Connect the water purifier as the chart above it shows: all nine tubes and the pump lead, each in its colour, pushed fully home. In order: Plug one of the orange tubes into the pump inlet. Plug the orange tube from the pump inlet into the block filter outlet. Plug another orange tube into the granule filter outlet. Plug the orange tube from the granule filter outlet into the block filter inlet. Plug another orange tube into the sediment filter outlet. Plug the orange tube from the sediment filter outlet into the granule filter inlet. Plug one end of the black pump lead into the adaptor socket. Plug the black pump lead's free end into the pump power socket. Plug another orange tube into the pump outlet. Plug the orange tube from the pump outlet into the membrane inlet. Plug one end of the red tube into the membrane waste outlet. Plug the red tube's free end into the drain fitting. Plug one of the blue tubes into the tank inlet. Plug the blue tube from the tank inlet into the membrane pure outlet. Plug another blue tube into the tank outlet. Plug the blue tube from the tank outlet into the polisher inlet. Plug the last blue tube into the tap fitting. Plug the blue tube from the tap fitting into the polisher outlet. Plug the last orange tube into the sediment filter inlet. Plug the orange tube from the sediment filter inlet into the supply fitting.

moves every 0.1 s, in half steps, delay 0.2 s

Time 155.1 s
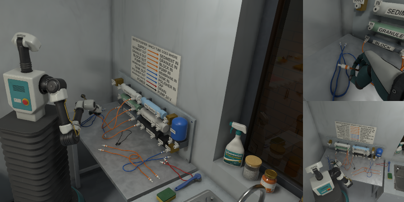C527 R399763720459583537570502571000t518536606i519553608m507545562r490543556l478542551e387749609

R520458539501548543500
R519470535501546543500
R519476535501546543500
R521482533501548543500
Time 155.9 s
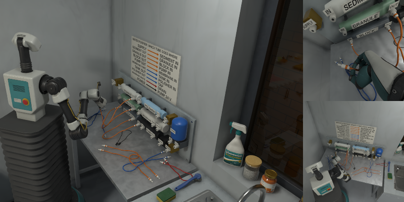C527 R409749737455551573581558510000t518536606i519553608m507545562r490543556l478542551e393751630

R523498534497546540500
R525502536495548540500
R527506537493548541500
R529512537491548539500
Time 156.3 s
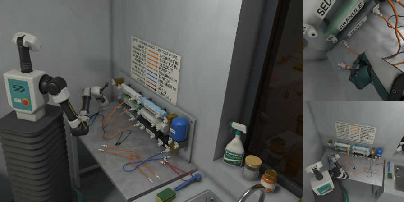C527 R415749745469541586559579483000t518537606i519553608m507545562r490543556l478542551e392751641

R534516534488548536500
R527516526490538528500
R520512519492526519500
R515506514
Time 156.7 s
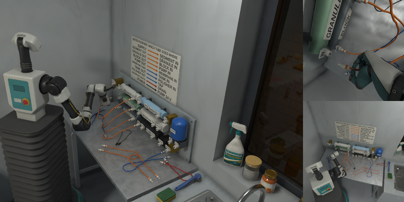C527 R422753752486542590530588463000t518537606i519553608m507545562r490543556l478542551e393749653

R516500512500504502500
R511498506
R505496503
R500496502
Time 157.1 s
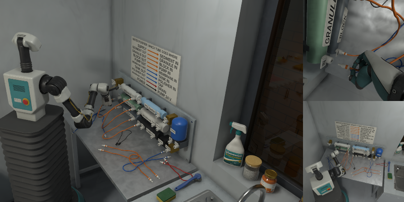C527 R426754754488543590526588461000t518537606i519553608m507545562r490543556l478542551e395748656

hold
hold
hold
hold
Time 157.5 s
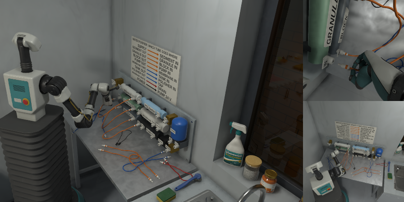C527 R426754755488543590526588461000t518537606i519553608m507545562r490543556l478542551e395748656

hold
R497494495
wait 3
R505498503
R510496508
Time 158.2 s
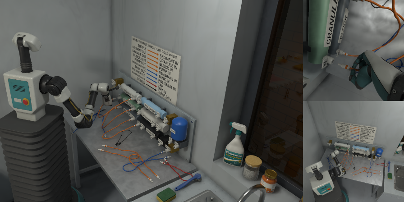C527 R426754754488543590526588461000t518537606i519553608m507545562r490543556l478542551e395748656

R512496509
R512496509
R510496508
R508496508
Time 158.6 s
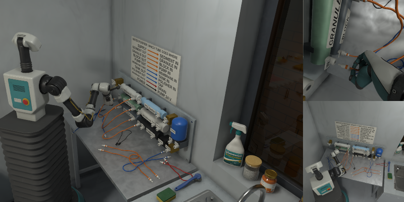C527 R429754756488543590526588461000t518537606i519553608m507545562r490543556l478542551e397746657

R505496505
R503496503
hold
R500496500
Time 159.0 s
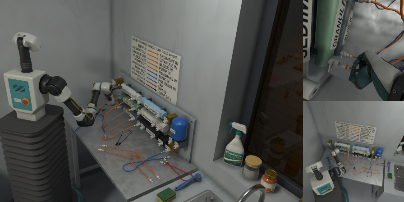C527 R431754757488543590526588461000t518537606i519553608m507545562r490543556l478542551e398746659

hold
hold
R491496496
R484496490
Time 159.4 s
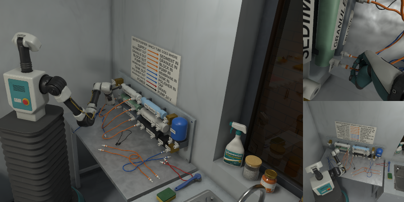C527 R431754757488543590526588461000t518537606i519553608m507545562r490543556l478542551e398745659

R483498492
R490498498
R501496504
R508496508
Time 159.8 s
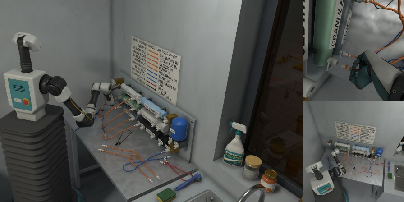C527 R429754756488543590526588461000t518537606i519553608m507545562r490543556l478542551e396746658

R508496508
R503496505
R502494502
hold
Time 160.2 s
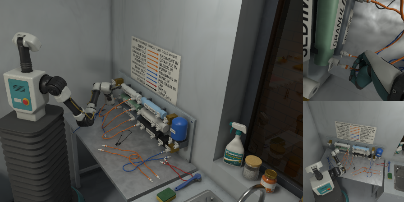C527 R430754757488543590526588461000t518537606i519553608m507545562r490543556l478542551e397746659

hold
hold
R493498496
R488498491
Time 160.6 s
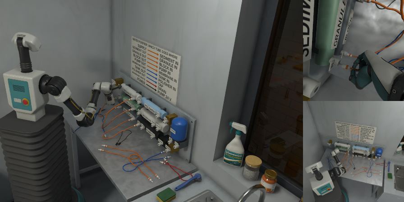C527 R430753758488543590526588461000t518537606i519553608m507545562r490543556l478542551e397745659

R490496492
hold
R502496500
R507496504
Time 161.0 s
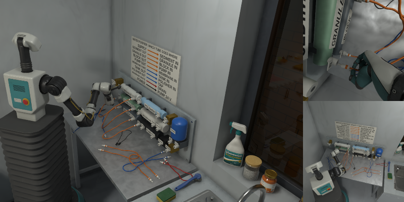C527 R429753756488543590526588461000t518537606i519553608m507545562r490543556l478542551e397746658

R507496506
R505498505
R502496502
hold
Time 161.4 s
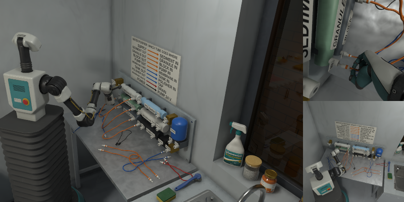C527 R430754757488543590526588461000t518537606i519553608m507545562r490543556l478542551e398746659

hold
R502496502
hold
hold
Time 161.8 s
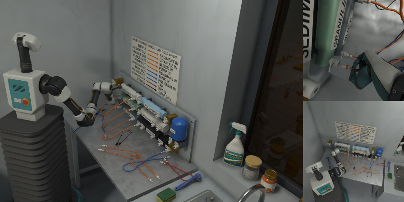C527 R431754757488543590526588461000t518537606i519553608m507545562r490543556l478542551e398745659

R502494502
R501492504
R501494506
hold
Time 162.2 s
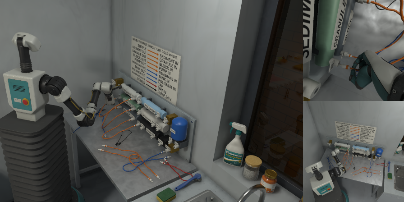C527 R431753757488543590526588461000t518537606i519553608m507545562r490543556l478542551e398745659

R503494503t501511494
R504490499
R504492501
R503498505
